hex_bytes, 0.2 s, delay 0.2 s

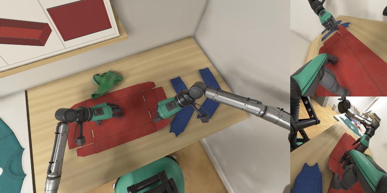R 89 634 150, -7 100 -3, -92 -7 -38, 23, tips 18 20 107, 17 72 108, 6 43 74, -10 40 66, -22 39 59. L -173 661 150, 2 100 2, -93 3 -37, 96, tips 15 10 123, 21 -106 124, 4 -107 125, -13 -107 122, -28 -104 102. Base. Camera 676, 0 93 38, 100 0 0

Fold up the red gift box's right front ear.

7F68477C8800800800F05800800800800800800800800800800800800800800800800800800800800800184800800800800800800800800800800800800800800800800800800
